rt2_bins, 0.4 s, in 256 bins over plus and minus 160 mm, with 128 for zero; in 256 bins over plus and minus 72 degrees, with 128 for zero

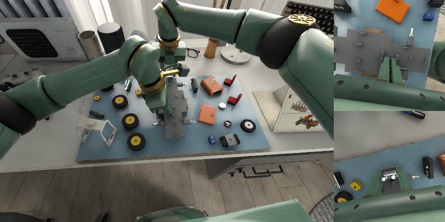R 646 -90 72, 1 -1 -100, -10 -99 0, 33. L 475 -61 66, -6 -31 -95, -98 18 0, 4. Base. Head -9 56. Camera 209 -11 461, 55 -9 -83, -16 -99 0

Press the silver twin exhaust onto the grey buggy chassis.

0 129 128 135 128 127 128 202 129 128 131 128 128 128 239 128 128 128 128 128
